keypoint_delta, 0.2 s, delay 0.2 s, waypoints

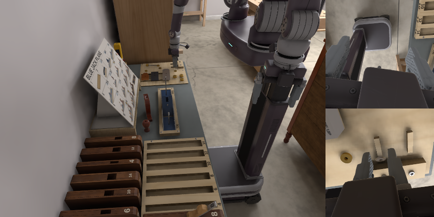R 57 689 1390, 0 100 0, -4 0 100, 27. L 320 393 521, 0 100 1, -97 0 22, 94. Base. Camera 716, -3 62 79, 100 5 0

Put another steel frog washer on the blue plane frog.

R500508502500499496500501496 L500500500500500500499500498 B500500500
